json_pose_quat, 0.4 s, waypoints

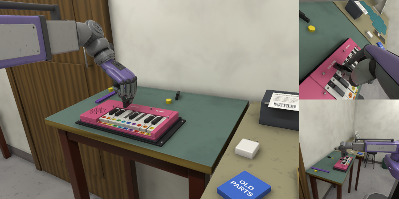R 632 -57 935, -1 10 -99, 3 -99 -10, 0, tips 21 41 122, 22 62 122, 7 36 86, -9 32 78, -19 32 71. Base. Camera 31 -453 1214, 83 42 -37, 43 -90 -7
{"arm": {"position": [0.632, -0.057, 0.935], "rotation": [0.051, -0.999, -0.013, 0.006], "gripper": 0.000, "thumb": [0.021, 0.041, 0.122], "index": [0.022, 0.062, 0.122], "middle": [0.007, 0.036, 0.086], "ring": [-0.009, 0.032, 0.078], "little": [-0.019, 0.032, 0.071]}, "base": [0.000, 0.000, 0.000]}

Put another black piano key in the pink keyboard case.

{"arm": {"position": [0.608, -0.067, 0.923], "rotation": [0.058, -0.996, 0.070, 0.011], "thumb": [0.021, 0.046, 0.119], "index": [0.022, 0.057, 0.121], "ring": [-0.009, 0.031, 0.077], "little": [-0.018, 0.033, 0.071]}, "base": [-0.001, 0.000, 0.000]}
